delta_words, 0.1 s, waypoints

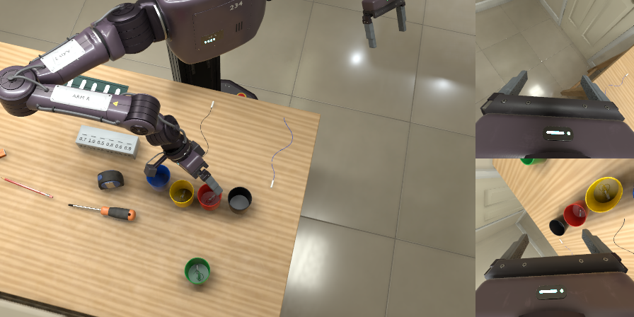R -60 1254 431, 46 83 -31, -56 54 63, 110. L 455 1202 857, 30 74 -60, -81 -12 -57, 110. Base. Camera 2236, 2 93 37, 100 -2 0

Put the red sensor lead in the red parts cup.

R left 12 up 22 away 7 tipnear 5 tipright 8 L right 0 tipaway 0 B500500500
